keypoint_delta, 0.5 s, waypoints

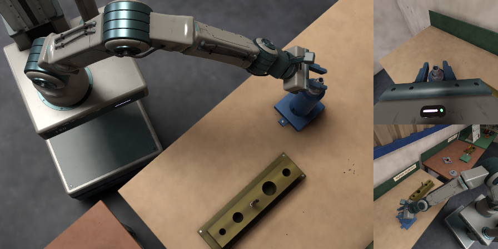R 372 1215 450, 83 56 -5, -6 0 -100, 36. Camera 1478, 1 97 26, 100 -1 0

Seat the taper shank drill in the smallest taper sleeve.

R494489502499500493498500502
